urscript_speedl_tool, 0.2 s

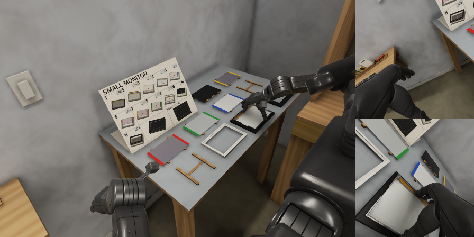R 327 673 863, 15 98 12, -72 3 69, 96, tips 15 -11 123, 20 101 126, 4 103 125, -12 102 122, -27 93 108. L -212 602 340, 0 100 1, 82 0 -58, 96, tips 15 12 123, 21 -106 124, 4 -106 125, -13 -107 122, -28 -104 102. Base. Camera 706, -4 62 79, 100 7 0

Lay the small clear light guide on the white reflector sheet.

speedl(in_tool([-0.006, -0.001, -0.029, 0.00, 0.00, 0.00]), a=5) # right
rq_move(0) # right
set_thumb([0.000, 0.000, 0.000]) # right
set_index([0.005, 0.001, 0.000]) # right
set_middle([0.000, 0.000, 0.000]) # right
set_ring([0.000, 0.000, 0.000]) # right
set_little([0.000, 0.000, 0.000]) # right
speedl(in_tool([0.000, 0.000, 0.000, 0.00, 0.00, 0.00]), a=5) # left
rq_move(0) # left
set_thumb([0.000, 0.000, 0.000]) # left
set_index([0.000, 0.000, 0.000]) # left
set_middle([0.000, 0.000, 0.000]) # left
set_ring([0.000, 0.000, 0.000]) # left
set_little([0.000, 0.000, 0.000]) # left
set_base([0.000, 0.000, 0.00])
